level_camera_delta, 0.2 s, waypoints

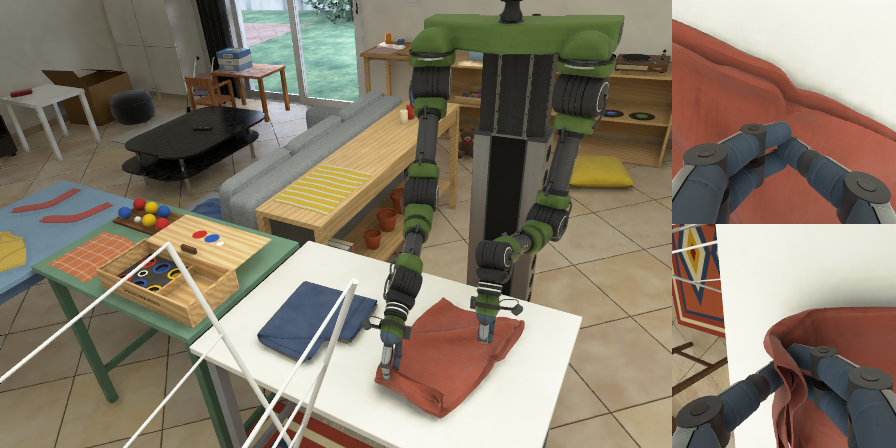R 38 1003 897, -18 88 -43, 34 47 82, 0, tips 0 -5 145, 12 10 148, -12 11 148. L 305 997 991, 0 100 0, -38 0 -92, 0, tips 0 4 145, 12 -4 146, -12 -4 147. Base. Camera 1852, -5 52 85, 100 9 0

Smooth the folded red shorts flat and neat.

R500500500t500531480i500473485m500474486 L500500500t500500500i500500499m500500499
